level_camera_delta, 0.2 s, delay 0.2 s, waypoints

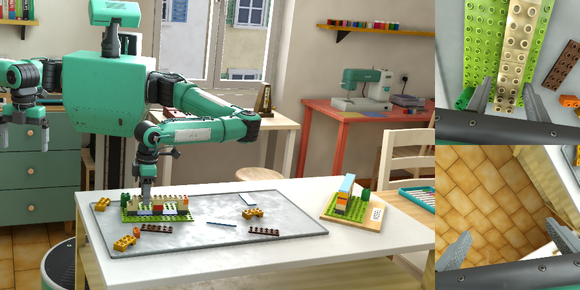R -529 514 1492, 1 100 0, 100 -1 -9, 110. L -166 664 1524, 0 100 0, 23 0 -97, 46. Base. Camera 1514, 3 29 96, 100 -9 0

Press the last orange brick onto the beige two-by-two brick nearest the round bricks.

R500501500501500501500 L498462467500500500500 B500500500
